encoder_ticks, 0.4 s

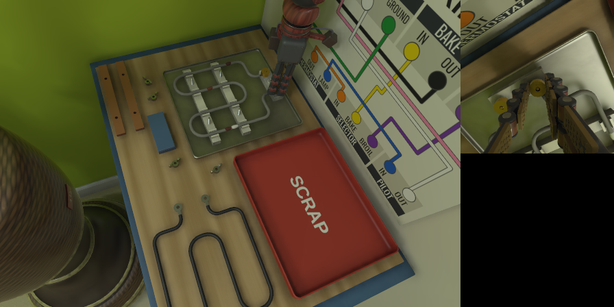R joints -9 46 21 58 0 56 -148, 776 122 64, 0 0 -100, -39 -92 0, 22. Torso joints 261. Camera 473 -305 651, 19 41 -89, 95 -30 7
1943,2566,2282,2703,2048,2682,364,22,261

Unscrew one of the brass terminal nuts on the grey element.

1945,2567,2281,2702,2049,2685,258,37,261
